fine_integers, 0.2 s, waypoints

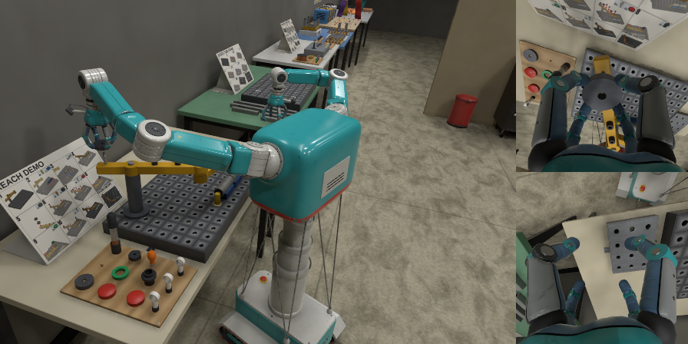R 395 -315 180, 0 1 -100, 54 84 1, 80, tips 0 -47 123, 47 0 123, 0 47 123, -47 0 123. L 491 534 290, 2 0 -100, 100 -10 2, 48, tips 0 31 123, 31 0 123, 0 -30 123, -30 0 123. Base. Camera -593 1094 868, 52 -69 -50, -77 -63 7
39520,-31492,17995,8865,30114,99,8040,0,-4672,12329,4689,0,12271,0,4708,12288,-4716,0,12295,49147,53378,28992,23148,21009,276,4787,0,3115,12313,3090,0,12332,0,-3012,12287,-3029,0,12319,0,0,0

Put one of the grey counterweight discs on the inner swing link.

39509,-31506,17990,8862,30112,103,8033,0,-4670,12333,4743,0,12264,0,4698,12283,-4733,0,12294,49204,52967,27499,23282,21130,-69,3289,0,1610,11811,890,200,11531,0,-1086,11541,-930,200,11519,2,3,1
